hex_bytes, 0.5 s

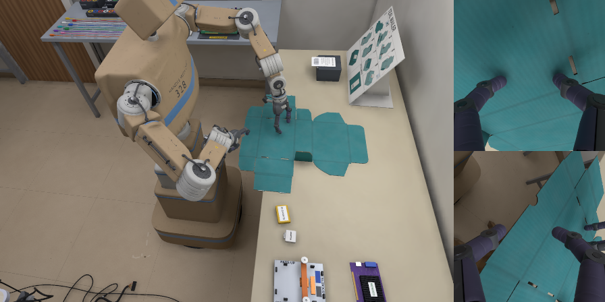R -23 982 846, 34 74 58, 66 -63 41, 58, tips 0 -38 146, 0 37 147. L 169 1002 933, 17 98 -13, 58 1 82, 59, tips 0 38 146, 0 -37 147. Base. Camera 1822, -7 78 63, 100 9 0

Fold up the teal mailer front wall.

6A98C98AF82072B8B38A4800800800800800800800800800800800800A688007F37F380080C7FF800800800
